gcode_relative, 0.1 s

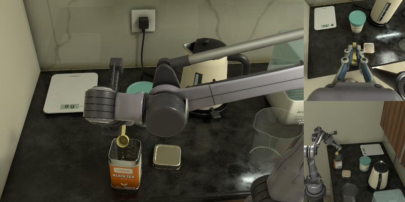R 355 42 224, 40 -59 -70, -83 -56 -1, 9. Camera -45 426 714, 49 -60 -63, -77 -64 1

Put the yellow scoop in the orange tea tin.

G91 G1 X-0.1 Y0.0 Z-5.5 A0.0 B0.0 C0.0 S6.2
